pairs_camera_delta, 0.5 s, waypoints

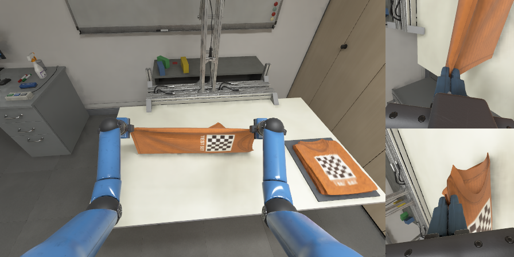R 313 7 924, 0 5 100, 0 100 -5, 6. L -322 3 928, 0 4 100, 0 100 -4, 5. Base. Head 0 45. Camera 892, 0 -71 -71

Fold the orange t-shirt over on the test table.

R: position x=+0 y=+44 z=-3 rotation rx=+0.0 ry=+0.1 rz=+0.0 grip=+1 | L: position x=-2 y=+44 z=-3 rotation rx=+0.1 ry=-0.1 rz=+0.0 grip=+1 | base forward=+0 left=+0 turn_left=+0.0
